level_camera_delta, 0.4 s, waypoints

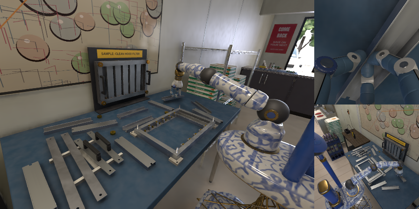R 179 395 1125, -4 100 6, -59 -7 80, 0, tips 0 -8 146, 5 5 146, -5 5 146. Base. Camera 1301, 3 39 92, 100 -7 0

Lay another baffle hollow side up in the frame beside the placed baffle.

R504446376500551501512t500518489i481488485m520487485 B500500500
